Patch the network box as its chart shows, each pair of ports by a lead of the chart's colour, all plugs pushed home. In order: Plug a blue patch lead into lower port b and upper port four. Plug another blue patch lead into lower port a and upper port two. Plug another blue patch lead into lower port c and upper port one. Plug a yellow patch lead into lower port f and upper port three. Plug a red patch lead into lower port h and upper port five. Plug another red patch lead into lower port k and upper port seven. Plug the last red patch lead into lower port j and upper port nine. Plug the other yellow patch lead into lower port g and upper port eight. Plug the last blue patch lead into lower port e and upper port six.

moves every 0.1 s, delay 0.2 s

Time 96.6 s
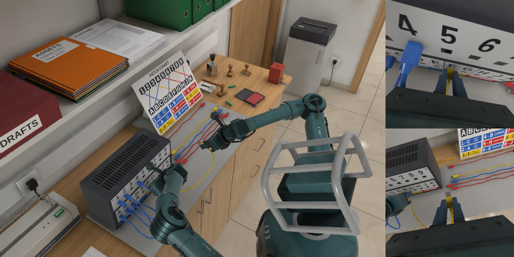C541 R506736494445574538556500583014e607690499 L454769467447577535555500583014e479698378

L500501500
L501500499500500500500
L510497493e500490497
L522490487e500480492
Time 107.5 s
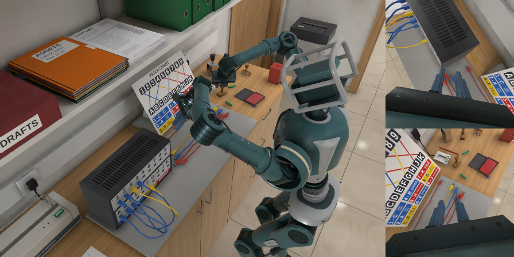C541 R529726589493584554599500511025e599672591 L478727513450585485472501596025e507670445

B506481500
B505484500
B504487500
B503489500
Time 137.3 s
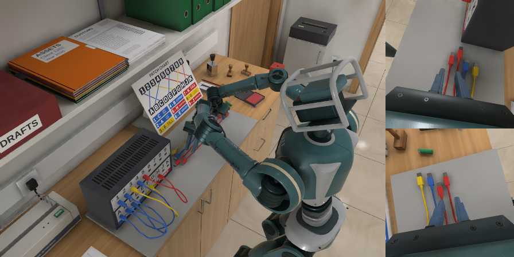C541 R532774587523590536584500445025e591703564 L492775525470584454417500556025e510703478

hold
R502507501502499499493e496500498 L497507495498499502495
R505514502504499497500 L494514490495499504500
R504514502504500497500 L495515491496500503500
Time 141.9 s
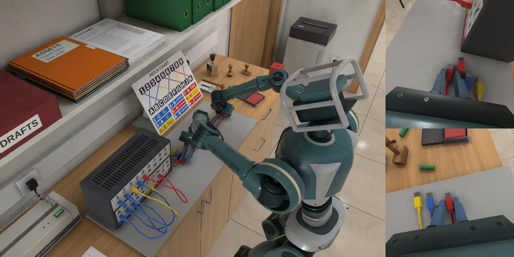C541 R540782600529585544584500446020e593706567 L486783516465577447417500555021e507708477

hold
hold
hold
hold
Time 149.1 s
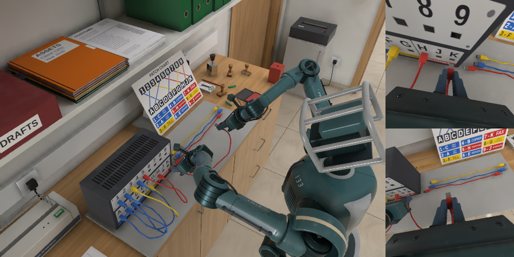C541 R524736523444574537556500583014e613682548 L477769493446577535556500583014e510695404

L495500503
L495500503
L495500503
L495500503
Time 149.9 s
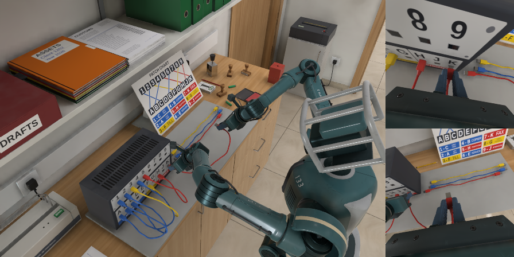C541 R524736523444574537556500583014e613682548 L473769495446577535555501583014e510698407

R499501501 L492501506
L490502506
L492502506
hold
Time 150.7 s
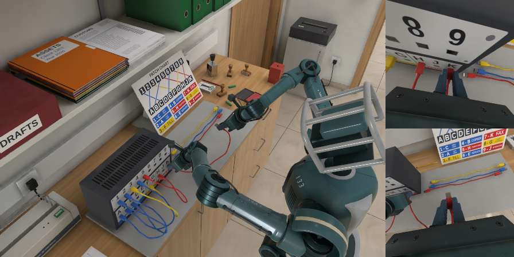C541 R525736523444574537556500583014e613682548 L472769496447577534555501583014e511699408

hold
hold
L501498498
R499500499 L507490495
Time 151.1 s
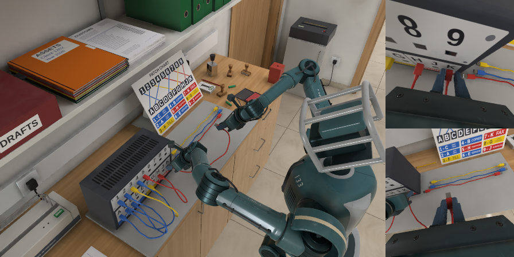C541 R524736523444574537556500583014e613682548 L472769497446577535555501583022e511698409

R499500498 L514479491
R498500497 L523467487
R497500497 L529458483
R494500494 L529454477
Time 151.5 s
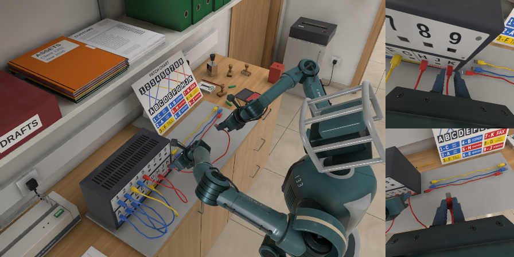C541 R524736523444574537556500583014e613682548 L476763494446577535555501583022e511694406

R489500489 L524455471e506464469
R479501479499500499500e471488486 L510462462500498500500e505469461
R470502470498500497500e458486479 L495471453501496501503e501479453
R463502464498499497500e452489474 L482480447501495501500e499488449
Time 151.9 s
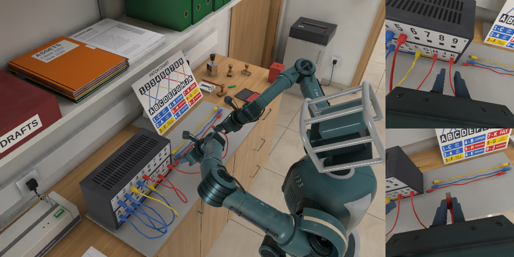C541 R520736519445575537556500583014e608681546 L487744482445576535555501584022e512678394

R460502461498499497500e451493470 L474487445501495501500e499495447
R460502460497500497500e453497468 L472490446501495501500e501500448
R460502460497500497500e455501466 L472490446501495502500e504503449
R460502461498499498500e459505465 L472490447501495502500e506505451
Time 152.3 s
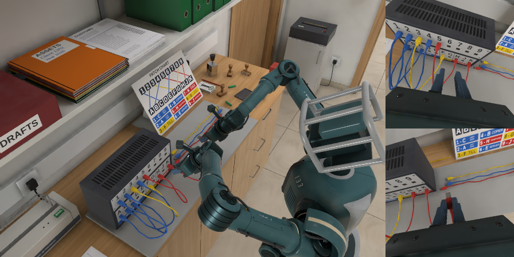C541 R503737503449579535555500583014e588676535 L478735459441574532549500587025e512672372

R460502461498499498500e462508462 L472491447501495502500e508508453
R460502460498499497500e464511459 L472490446501495502500e509514453
R460503461498500497500e467514458 L472490447501495502500e508522455
R463507468498500498500e472517461 L476492454500495501500
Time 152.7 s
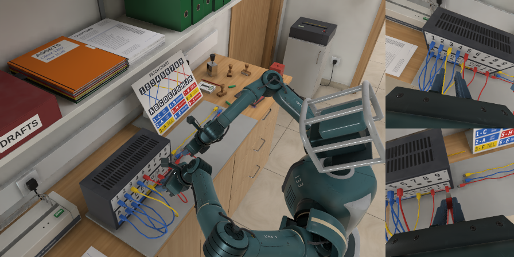C541 R486738485452582531555500583014e569677518 L466731436437572530542500591025e515674350

R467512477498499499500 L481495464500496501500
R474518492 L489496480
R480522504 L495498491
R486518509 L498499498500499500500
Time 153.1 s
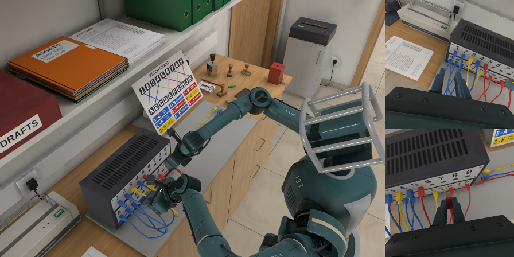C541 R470742472456585528555500584014e556685501 L456727417434570526537500593025e519682333

R490510508
R494504505
R496501503
hold
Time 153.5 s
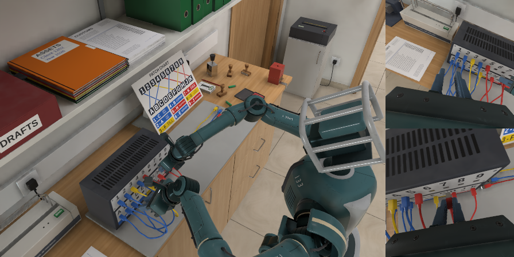C541 R464749475455585528554501584014e553692498 L455727416433570526536500593025e519683332

hold
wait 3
L500500501
hold
hold
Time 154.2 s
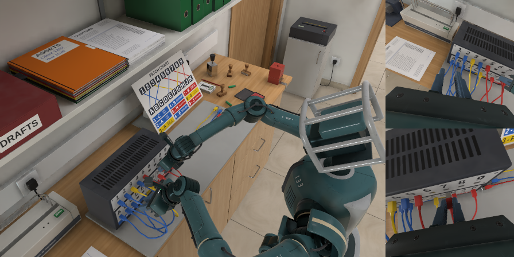C541 R464749475455585529554501584014e552692498 L455727416433570526536500593025e519683332

hold
R499499500
R497497501
R496497501
R496499502
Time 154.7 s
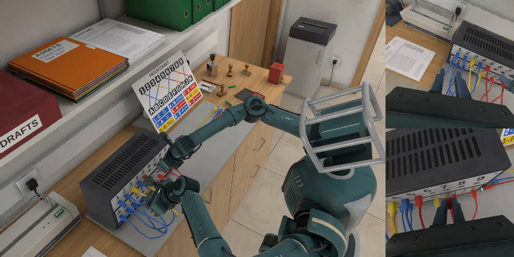C541 R463749475455585529554501584014e552692498 L455727417433570526536500593025e519683332

R496501503
R495501503
R495500503
R495500504501501500500
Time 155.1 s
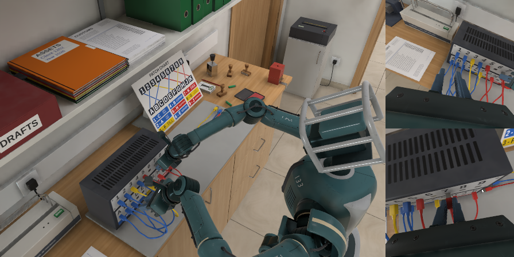C541 R462748476455585528554501584014e552693497 L455727417433570526536500593025e519683332

R494500505
R493500505
R493500506
R492500507
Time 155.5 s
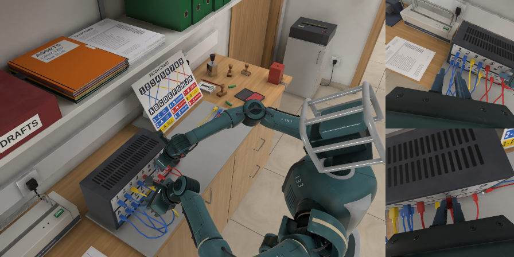C541 R460748477456585529555500584014e551694495 L455727416433570526536500593025e519683332

R490500508
R491500507
hold
hold
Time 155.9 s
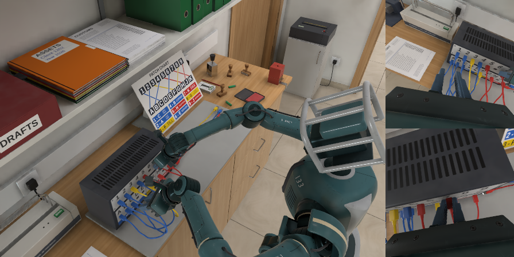C541 R459748477457585529555500584014e551695493 L456727416433570526536500593025e519683332

R495500505
R497500504501500502511
hold
R497500503
R498501502500500501500
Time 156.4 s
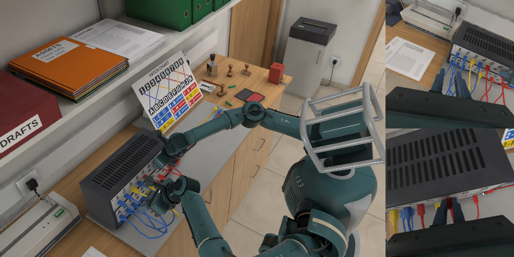C541 R459748477456585529555500584014e551695494 L455727416433570526536500593025e519683332

R499499502
R504488499 L500500500500495500500
R511475495 L501500500500490500500
R524464494500502500500 L506499503500484500500
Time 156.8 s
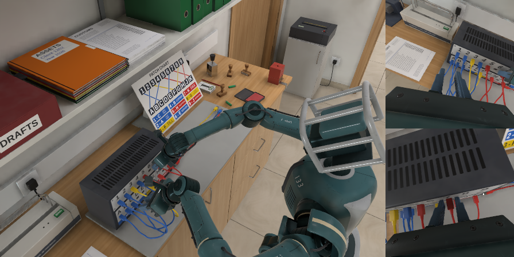C541 R459748478456585529554500584025e551695494 L455727417433570526536500593025e519683332

R534459499500505500500 L512500504499478498500
R543468515500509500500 L523500507499476496500
R549483532500512500500 L532500510500477494500e497478536
R550493542500514500500 L537500511500478494500
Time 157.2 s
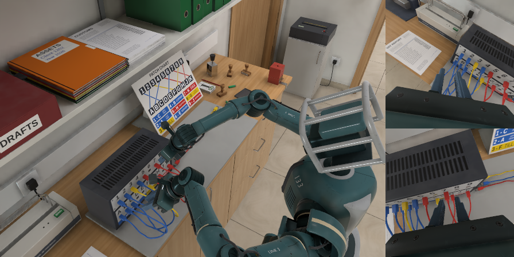C541 R468734476456584531557500582025e556684500 L458727417430571509513500599025e517678340

R549497544500515500500e533483536 L539500512500478493500
R549498545500516499500 L539500512501479493500
R550498545500516499500 L538500511502479493500
R549498544500515499500 L538500511503479493500
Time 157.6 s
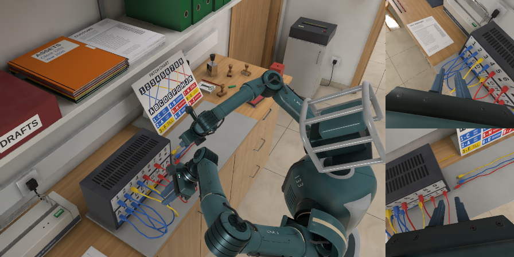C541 R490729492462584539572501569025e570674517 L474727422438577486478500598025e516670355

R545498541500514499500 L536500511503481494500
R535499532501511499500 L527501508502485496500
R524500521501508499500e520498512 L517501505502490497500
R512500511e510498505 L508501502501495498500
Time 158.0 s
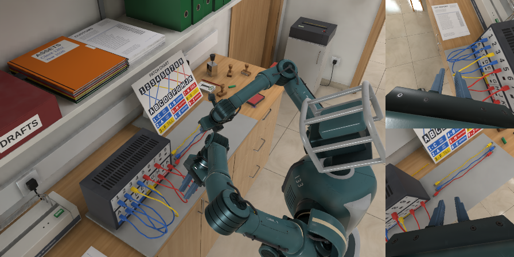C541 R511727511471584546586501551025e586672531 L490727426452583472449500586025e516666367

Re503499501
hold
L500500500
B501499499
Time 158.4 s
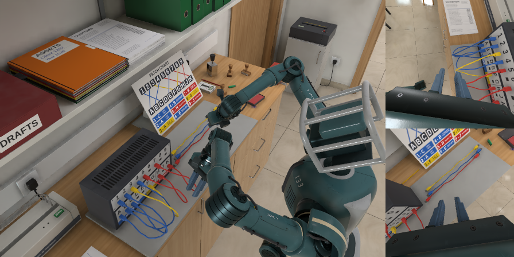C541 R517727517475584548589500545025e591671534 L495727428457585469441500581025e517666371

B503496493
B508489482
B514482470
B518475460
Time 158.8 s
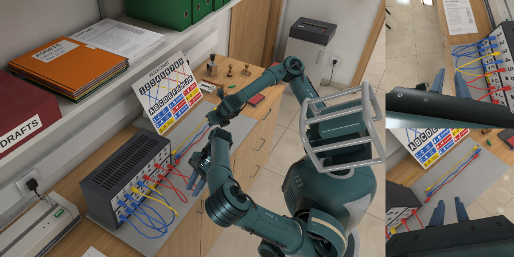C541 R518727518476584549590500545025e592671535 L495727429457585469442500581025e516666372

B521470452
B523468448
B524467446
B523468448
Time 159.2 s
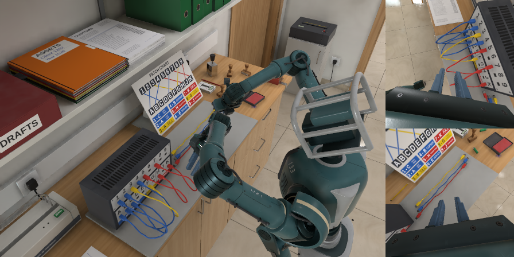C541 R527727542482584551594500534025e603671549 L494728456454585475452500588025e509666396

B521472454
B517477461
B512483471
B507490484
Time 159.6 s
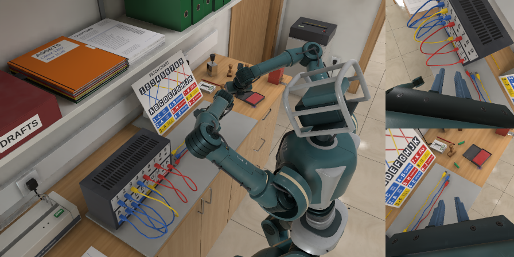C541 R544728571490584553598500519025e620671566 L498727491450585482466500594025e503666430

hold
hold
hold
hold
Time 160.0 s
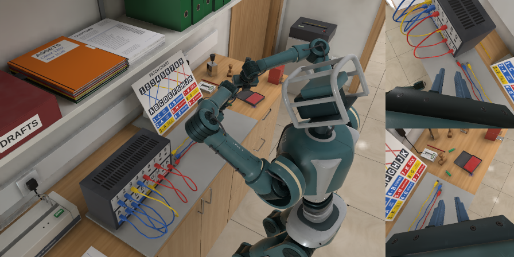C541 R552728581493584554599500513025e628671571 L502727504449585485472501596025e503666443

hold
hold
hold
hold
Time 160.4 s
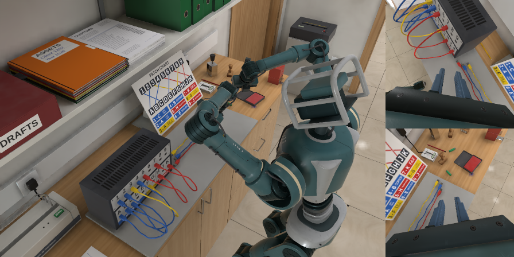C541 R552727580493584554599500513025e627671571 L501727503449585485472500596025e503666442

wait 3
R500500499 L500500499
hold
L499500499
hold
L500500500
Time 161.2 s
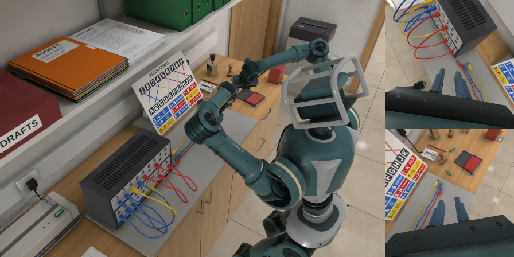C541 R552727580493584554599500513025e627671571 L501727503449585485472500596025e503666442

R498502500500501500500 L500502501500499500500
R494510502500504500500 L496510504500495501500
R488520504499509500500 L490520508499489501500
R480532507499515500500 L484532513499483502500
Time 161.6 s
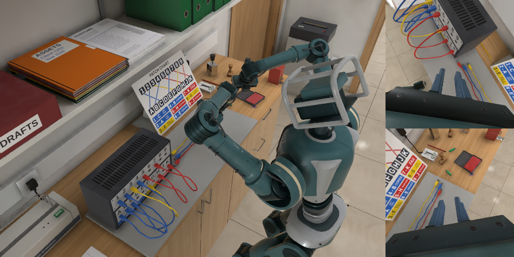C541 R551728580493584554599500512025e627671571 L501728503449585485471500596025e503666442

R474541509499519500500 L480541517499478503500
R471545510499520500500 L478546519498476503500
R471546510498521500500 L478547519498475503500
R471546510499521501500 L478547519498475503500
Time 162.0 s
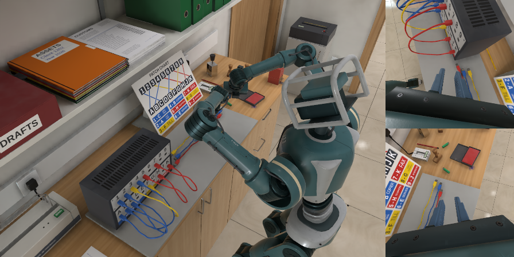C541 R543741583505585553600500491025e612677570 L495741508452583471449500586025e502673454

R472545509499521501500 L479545518498476502500
R476540508499518501500 L482540515498479502500
R481533506500513501500 L485534512498484501500
R489524504500508501500 L492525507499491501500
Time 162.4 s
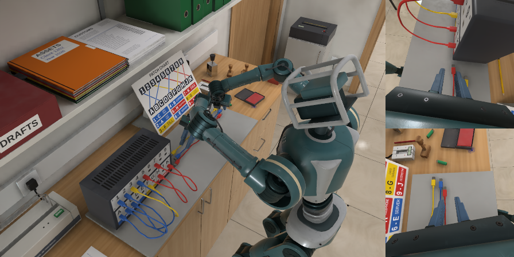C541 R530761587521586546591499460025e591694564 L485761517464580452420501560025e505692472

R496518502 L497518503500497501500
R499510501 L499510501
R500505500 L499505500
hold
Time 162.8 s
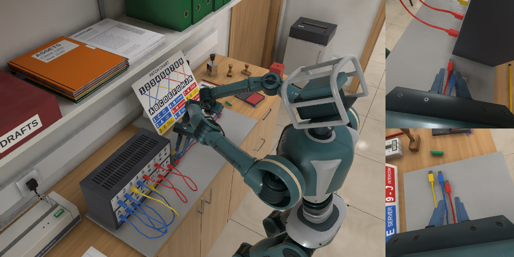C541 R525772589527586542585499448025e582705559 L481773520472579445411500546025e509706480

L500501500
hold
hold
R503507504501500499493 L497506491499499501493
R507513508502501499500 L494513483498499501500
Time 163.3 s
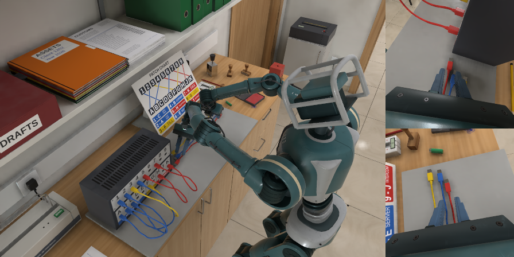C541 R525774589526587543585500448025e583706559 L481775521471579445412500547025e509706480

R506514507502500499500 L494514485498500501500
R504512505 L496512490
R504511504 L497510494
R503510503 L498512495
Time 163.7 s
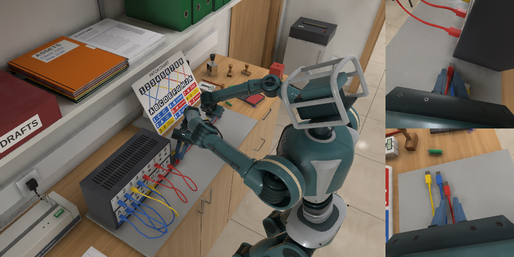C541 R527778591527585545585500448018e583708559 L479779515471577444411500546018e506707478

R500506501 L498512495499500499500
R498502501 L498512495
R498502501
hold
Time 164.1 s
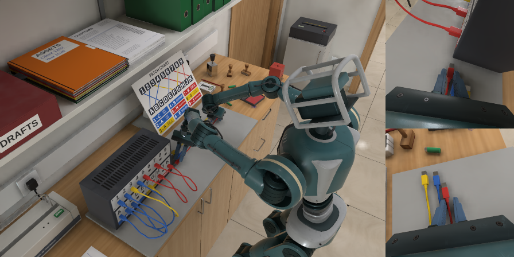C541 R529782592527585545585500448017e583710560 L479780515469577444412498547018e506707477

L498502500500500500500
hold
L499502500
R499502500500500500500
hold
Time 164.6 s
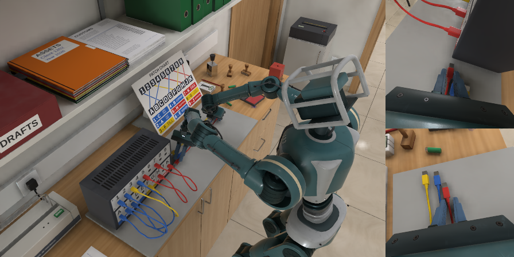C541 R528782593528585545585500448017e583710560 L478780515468577444412498547018e506707477

hold
L500501500500500500500
hold
hold
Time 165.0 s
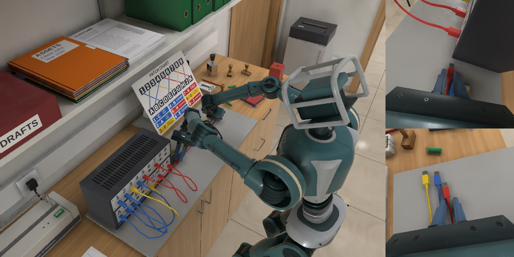C541 R528782593528585545585500448017e583710560 L478780515469577444412498547018e506707477

hold
hold
hold
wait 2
R500502500500500500507 L500500500500500500507
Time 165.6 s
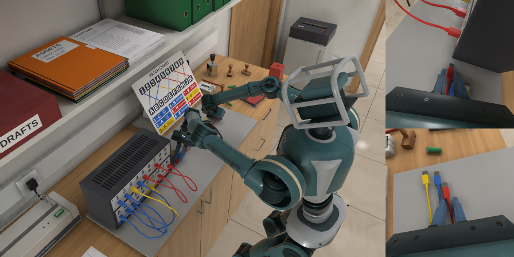C541 R528782593528585545585500448017e583710560 L478780515468577444412497547018e506707477

hold
hold
R499497500 L500499500499500498500
R499489499499500500500 L500496497499499497500
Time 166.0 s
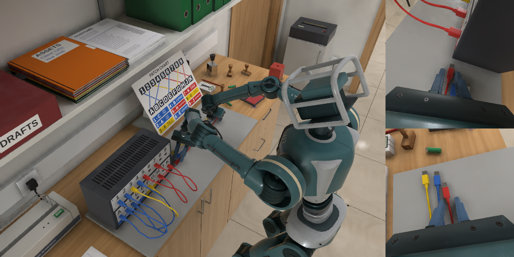C541 R528782592528585546585500448024e583710560 L478780515468577444412497547025e506707477

R496480494498500501500 L503489501501500498500
R492475487496500502500 L506480511504500498500
R491478485496500502500 L508480515504500498500
R492485488497500502500 L506485513503500498500
